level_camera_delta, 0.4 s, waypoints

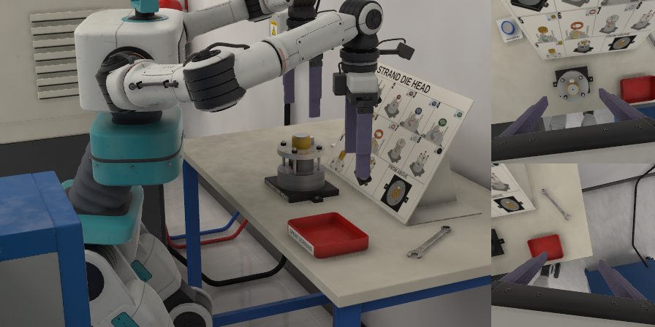R 196 482 1426, 0 100 0, 2 0 -100, 128. L 122 494 1860, 0 100 0, 37 0 -93, 128. Base. Camera 706, -1 32 95, 100 2 0

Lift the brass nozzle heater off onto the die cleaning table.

R500500500 L500541500500500500461 B500500500
